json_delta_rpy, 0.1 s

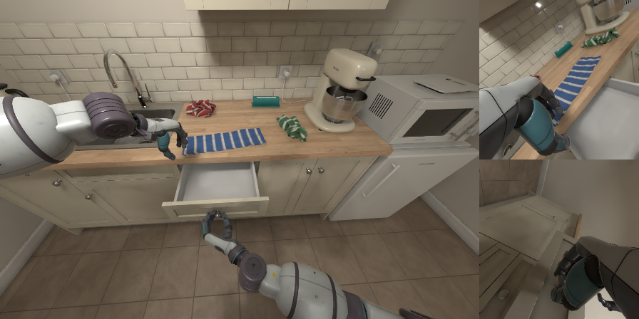R 513 57 793, 99 -2 -15, 2 100 0, 20, tips 22 38 153, 30 80 154, 5 77 154. L 672 192 1044, 8 -4 -100, -90 42 -9, 44, tips 22 -26 153, 30 -90 155, 6 -90 154. Base. Head -5 45. Camera 196 -7 1449, 70 -6 -71, -9 -100 0

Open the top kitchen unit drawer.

{"right": {"position": {"x": -6.3, "y": -0.2, "z": -0.1}, "grip": 0.04}}
